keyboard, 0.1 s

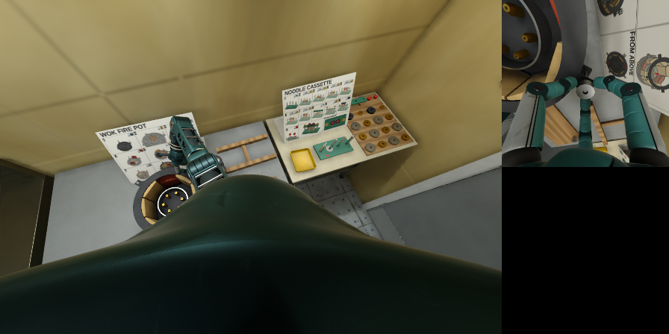R -295 777 354, 0 100 -1, 48 0 88, 31, tips 0 -24 152, 20 12 152, -20 12 152. Base. Camera 911, 0 91 41, 100 0 0

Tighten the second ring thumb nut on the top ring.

> f1 e12 x20 thumb 0 2 0
